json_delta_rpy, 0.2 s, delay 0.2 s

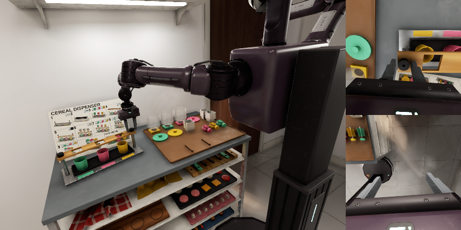R 361 -469 1210, 0 0 -100, 7 -100 0, 110. L 575 425 937, 0 0 -100, -9 100 0, 36. Base. Camera -354 597 1355, 84 -40 -36, -46 -89 -8

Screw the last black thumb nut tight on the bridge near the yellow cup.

{"left": {"position": {"x": -0.2, "y": -0.1, "z": -0.1}, "rotation": {"roll": 0.0, "pitch": 0.0, "yaw": 20.7}, "grip": 0.00}}
